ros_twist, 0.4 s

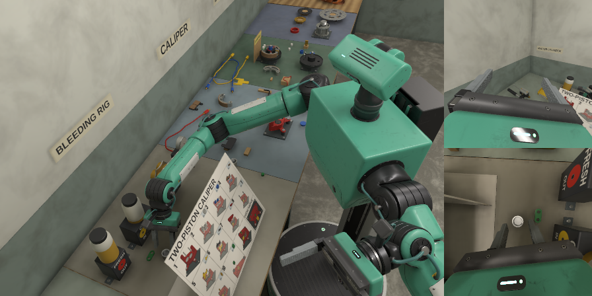R 709 26 62, 14 35 -93, 92 -38 0, 45. L 444 438 499, 99 9 -7, 7 -97 -22, 110. Base. Camera 608 655 1099, -14 -69 -71, -97 25 -6

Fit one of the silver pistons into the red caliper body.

right_twist: {linear: {x: -0.001, y: 0.000, z: -0.011}, angular: {x: 0.00, y: 0.00, z: 0.00}}
right_gripper: {position: 0.045}
left_twist: {linear: {x: 0.000, y: 0.000, z: 0.000}, angular: {x: 0.00, y: 0.00, z: 0.00}}
left_gripper: {position: 0.110}
cmd_vel: {linear: {x: 0.000, y: 0.000}, angular: {z: 0.000}}
